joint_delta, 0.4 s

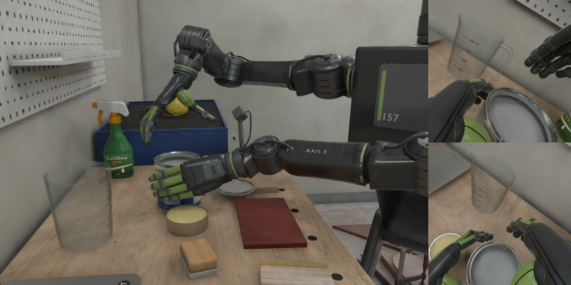R joints 62 89 -43 114 85 -84 63, 408 -408 177, -7 36 -93, 82 -51 -25, 96, tips 14 -31 112, 21 124 112, 4 124 113, -12 125 110, -28 118 92. L joints 69 -22 -93 61 14 -28 136, 422 -409 80, -16 -89 -42, -98 18 0, 96, tips 15 22 117, 22 -115 118, 4 -117 119, -13 -116 116, -28 -113 96. Torso joints 411. Camera 941 160 370, -72 -64 -27, -66 75 -1

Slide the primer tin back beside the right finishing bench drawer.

R502491502503487486499500t500500500i500500500m500500500r500500500l499502497 L501505501507501499499500t500500500i500500500m500499500r500500500l500500500
